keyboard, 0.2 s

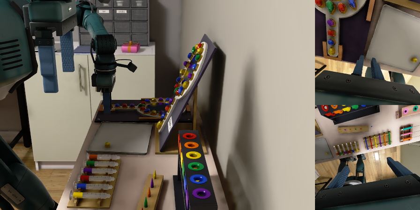R -162 169 590, 0 100 0, 1 0 -100, 110. L -160 432 1114, 0 100 1, 1 1 -100, 22. Base. Camera 1290, 0 35 94, 100 -1 0

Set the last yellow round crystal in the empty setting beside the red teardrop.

L> d5 s47
